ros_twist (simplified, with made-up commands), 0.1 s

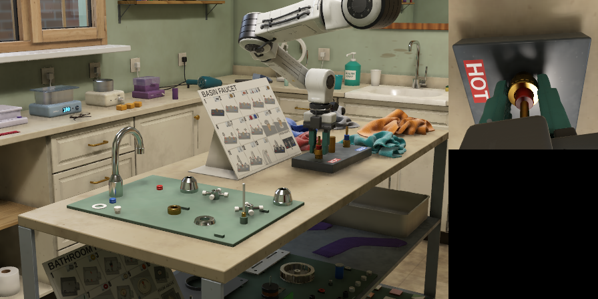R 500 -426 63, 0 0 -100, 98 -22 0, 32. Base. Camera 234 1588 529, 27 -94 -23, -96 -28 0

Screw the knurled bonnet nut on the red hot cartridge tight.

twist: {linear: {x: 0.000, y: 0.000, z: 0.000}, angular: {x: 0.00, y: 0.00, z: 0.00}}
gripper: {position: 0.047}
cmd_vel: {linear: {x: 0.000, y: 0.000}, angular: {z: 0.00}}
